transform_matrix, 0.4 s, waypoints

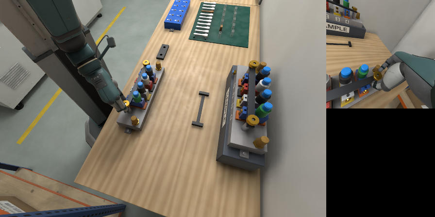R 381 -15 90, 13 21 -97, 91 -42 2, 21, tips 14 22 124, 15 72 126, 6 44 73. Base. Camera 679 -116 524, -37 34 -86, 73 68 -5
matrix: 0.406 0.905 0.125 0.381 0.880 -0.424 0.215 -0.015 0.248 0.023 -0.969 0.090; gripper: 0.021; thumb: 0.014 0.022 0.124; index: 0.015 0.072 0.126; middle: 0.006 0.044 0.073
base: 0.000 0.000 0.000

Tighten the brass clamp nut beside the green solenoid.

matrix: 0.405 0.905 0.129 0.378 0.882 -0.424 0.207 -0.019 0.242 0.030 -0.970 0.112; gripper: 0.067; thumb: 0.015 -0.012 0.122; index: 0.015 0.105 0.124; middle: 0.006 0.044 0.074
